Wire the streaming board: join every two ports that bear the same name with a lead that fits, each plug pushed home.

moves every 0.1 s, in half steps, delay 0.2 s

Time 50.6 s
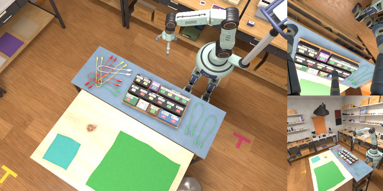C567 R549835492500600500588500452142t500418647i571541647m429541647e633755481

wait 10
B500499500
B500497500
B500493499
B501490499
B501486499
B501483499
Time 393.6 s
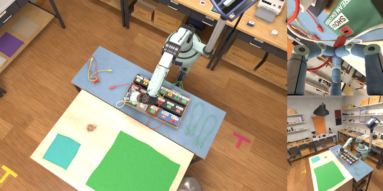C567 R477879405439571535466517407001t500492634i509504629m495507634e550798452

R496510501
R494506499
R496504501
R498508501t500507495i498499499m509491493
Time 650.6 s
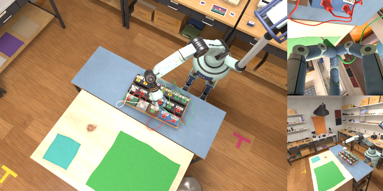C567 R534855375532574441566438458000t500494630i508503634m492503634e588785449

R468570520513520475500
R477572513510514480500
R486568508507508487500
R495542504503504495500
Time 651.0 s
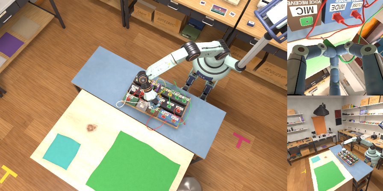C567 R527866379536573442547432444000t500494630i508503634m492503634e578796449

hold
hold
hold
R497504500491494495500
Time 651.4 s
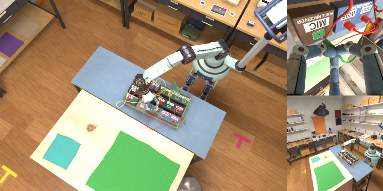C567 R524877381539573443538431438000t500494630i508503634m492503634e575803448

R496510501483486491500
R494514502481486489500
R496512501485490491500
R499506498491494495500
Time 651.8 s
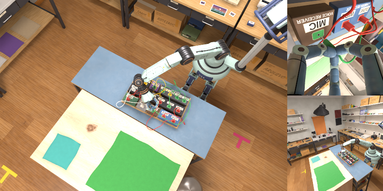C567 R524878381544568441539427444000t500494630i508503634m492503634e572807449

hold
R500500500
hold
hold
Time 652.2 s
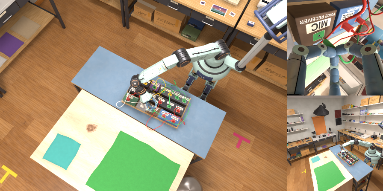C567 R524879381550562439539421452000t500494630i508503634m492503634e569814449

R498502501
R500504503
R498506501
R499504498
R500504497
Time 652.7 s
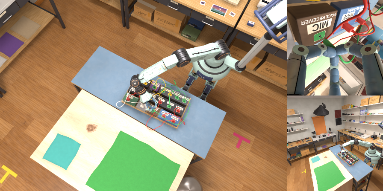C567 R523880381550561439538421452000t500494630i508503634m492503634e568814449

R502506499
R500508500
R500506500
R501504502t500518484
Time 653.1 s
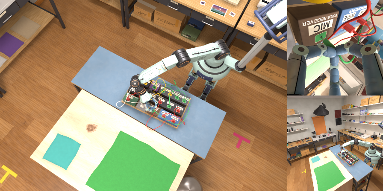C567 R523881381550561439538421452000t500494630i508503634m492503634e568815449

hold
R500500500
hold
hold
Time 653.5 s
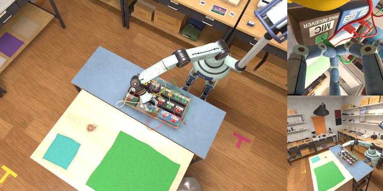C567 R524881381550561439539421452000t500494630i508503634m492503634e568815449

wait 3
R500502500
R500506500
R498512501
R498516501
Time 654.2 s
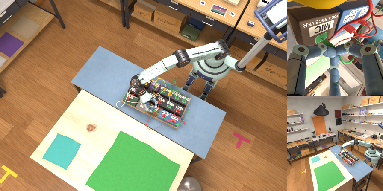C567 R523881381550561439538421452000t500494630i508503634m492503634e568815449

R500516500t500518484m531484464
R500516500
R500520500t500518484
R500522500
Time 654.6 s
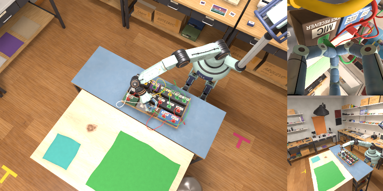C567 R523883381550561439539421452000t500494630i508503634m492503634e568816449

R500522500
R500518500
Ri470483464
hold
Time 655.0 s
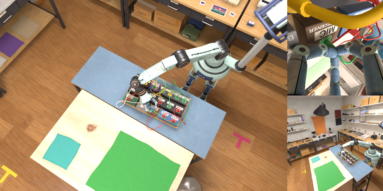C567 R523884381550561438539421453000t500495630i508504634m492504634e567817449

Rt500517484
R502516499
R502508499
R502500499i470483465m531483465
R500496500t500511489i476487474m524486474
R498494501t500502497i490495489m511495489
R497492502t500487502i507505497m493505497
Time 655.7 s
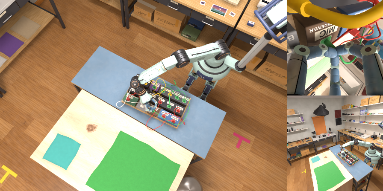C567 R523884381550561439538421452000t500495630i508504635m492504635e568817449

R495490507t500486502i510507498m490508498
R491486512t500488503i510508499m489509499
R488480514t500495501i506504501m494504501
R484468518i501501501m499501501
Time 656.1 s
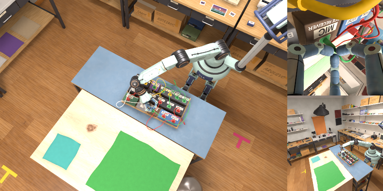C567 R523883382550561439538421452012t500485632i512507632m488506632e568816449

R480456523
R480444523m501499500
R485442520
R492462509
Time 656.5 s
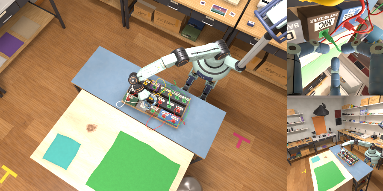C567 R519876386550562439539421452025t500480633i518510633m482511633e567815452

hold
R500500500
hold
R500492503
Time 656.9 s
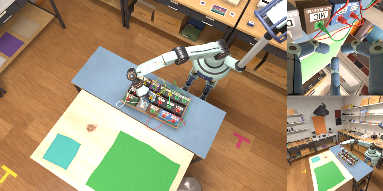C567 R517868388550562439538421452024t500480633i517510633m483510633e567814454

R501456512
R506416521500502500500
R520398525500502497500
R530398525501502494500
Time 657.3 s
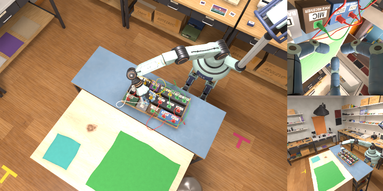C567 R517864389550561439538421452024t500480633i517510633m483510633e567812455

R535398526502500493500
R537400524502498493500
R536398520
R532400515500496500500
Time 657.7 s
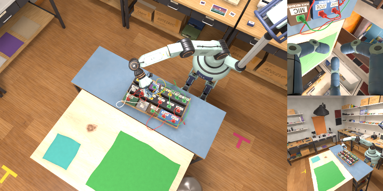C567 R523842395550561438535420451024t500480633i517510633m483510633e574797458

R524414511498496504500
R512434506498498507500
R504460502
hold
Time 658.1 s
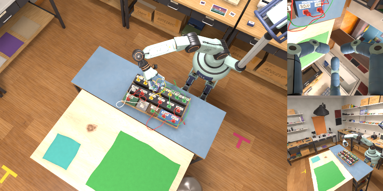C567 R530821398551561439536421451024t500480633i517510633m483510633e581786461

R500500500500500500500
hold
hold
hold
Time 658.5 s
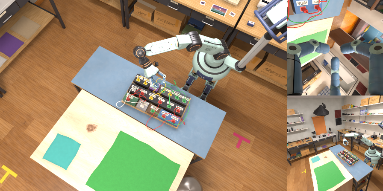C567 R531816399550562439538421452024t500480633i517510633m483510633e582785461

hold
hold
hold
hold
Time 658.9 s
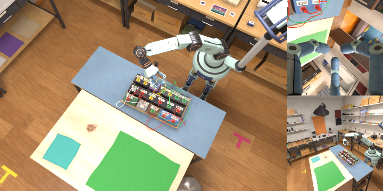C567 R531816399550562439538421452024t500480633i517510633m483510633e582785461

hold
hold
hold
hold
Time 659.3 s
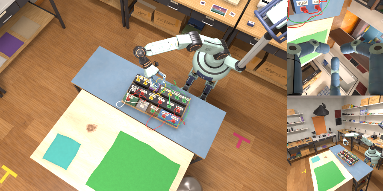C567 R531816399550562439538421452024t500480633i517510633m483510633e582785461

done
